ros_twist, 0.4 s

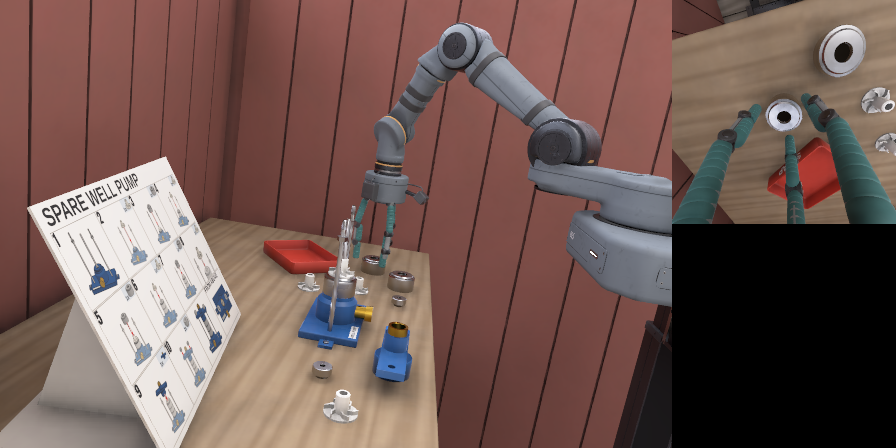R 510 -298 39, 0 0 -100, -49 87 0, 72. Base. Camera 461 1018 410, 11 -97 -23, -98 -14 13

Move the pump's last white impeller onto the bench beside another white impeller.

twist: {linear: {x: 0.003, y: 0.015, z: 0.200}, angular: {x: 0.02, y: 0.01, z: 0.00}}
gripper: {position: 0.072}
cmd_vel: {linear: {x: 0.000, y: 0.000}, angular: {z: 0.000}}
